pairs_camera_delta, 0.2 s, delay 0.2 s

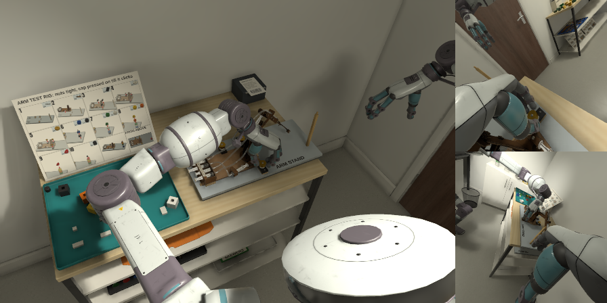R 576 -131 1209, -4 67 75, -100 -2 -4, 119, tips 21 -14 152, 30 130 154, 6 130 155. L 131 37 1252, -3 66 75, -100 3 -7, 23, tips 24 -34 153, 33 -77 153, 9 -77 153. Base. Camera 1015, 4 -67 -75

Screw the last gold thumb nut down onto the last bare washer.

R: position x=+0 y=+0 z=+0 thumb thumb_x=+0 thumb_y=+0 thumb_z=+0 index index_x=+0 index_y=+0 index_z=+0 middle middle_x=+0 middle_y=+0 middle_z=+0 | L: position x=+3 y=-1 z=+1 rotation rx=+0.4 ry=-7.4 rz=-8.2 grip=-14 thumb thumb_x=-2 thumb_y=-3 thumb_z=-1 index index_x=+0 index_y=-1 index_z=+0 middle middle_x=+0 middle_y=-1 middle_z=+0 | base forward=+0 left=+0 turn_left=+0.0
